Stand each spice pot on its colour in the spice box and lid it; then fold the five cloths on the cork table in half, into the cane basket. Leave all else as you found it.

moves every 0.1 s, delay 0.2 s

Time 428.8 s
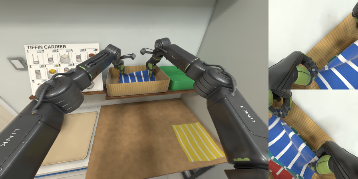C535 R526572398503599489472512595000t515538625i524549625m505548626r490543556l478542551e568540315 L477569403500598518500518402000t517456622i524443625m505448624r490457556l478458551e447541300 E491534

hold
L499499496
L499500495
L498499495
L498499496
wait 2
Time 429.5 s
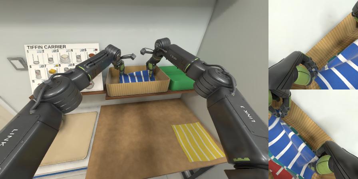C535 R526572398503599489472512595000t515538625i524549625m505548626r490543556l478542551e568540315 L477569402500598518500518402000t517456622i524443625m505448624r490457556l478458551e445541300 E491534

Rt502518493i498494497m500493495r500500501
R499498499t501505497i500504500m501504498r500499504l500500502
R499498500t500491499i501514501m501515499r500498508l501497505
R499498500t500486499i500516500m501521500r500498505l501497507
R498498500t500485500i500518499m501518501
R498498500501500500500t500492500m500509500r500500502l500500504
R498498500i500506500m500502500l500500502
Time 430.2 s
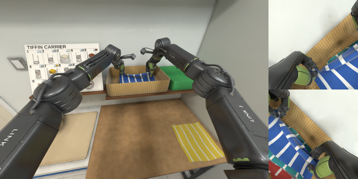C535 R526572399503599489472512595024t515527624i524564625m506567625r490541562l479539558e566540316 L477569402500598518500518402000t517456622i524443625m505448624r490457556l478458551e445541300 E491534

R499499501r500500502
R499499501r500500502
R499498500
R498498499501500500500
R498498499
